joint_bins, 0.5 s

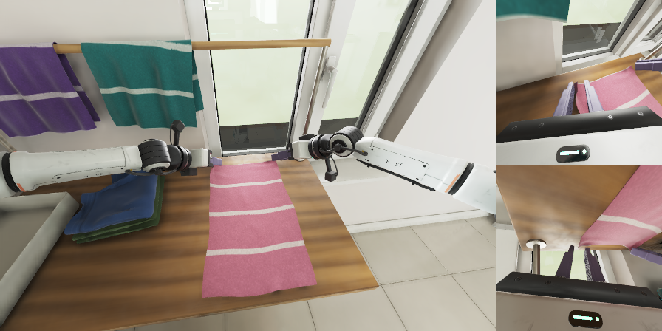R joints 74 38 -85 79 -100 33 21, 680 -110 33, 56 50 -66, -42 86 29, 26. L joints 86 41 -105 94 -132 33 74, 651 118 31, 66 -36 -66, -21 -93 30, 26. Torso joints 270. Base. Head 0 42. Camera 154 0 466, 74 0 -67, 0 -100 0

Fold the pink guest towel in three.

134 133 127 133 122 135 133 57 134 133 128 135 129 139 126 57 128 128 128 128 128 128
